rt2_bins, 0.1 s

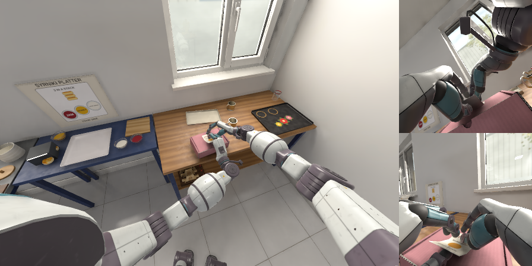R 746 56 94, -19 72 -66, 67 59 46, 2, tips 22 48 153, 30 70 155, 5 70 154. L 688 33 108, 71 49 -50, -41 -29 -87, 18, tips 21 -37 153, 30 -75 155, 6 -75 155. Base. Head 11 48. Camera 121 14 803, 65 12 -75, 18 -98 0

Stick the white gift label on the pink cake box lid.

0 128 128 128 128 128 128 223 128 128 128 128 128 128 128 128 128 128 128 128 128 128 128 211 128 128 128 128 128 128 128 127 128 128 128 128 128 128
